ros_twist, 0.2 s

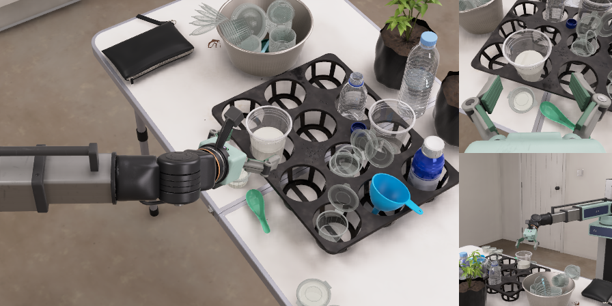R 791 -233 122, 82 30 -50, 34 -94 0, 96. Camera 303 -958 1173, 33 54 -77, 85 -53 -1

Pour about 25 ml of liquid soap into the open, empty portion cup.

twist: {linear: {x: 0.058, y: 0.048, z: -0.060}, angular: {x: 0.00, y: 0.00, z: 0.00}}
gripper: {position: 0.096}
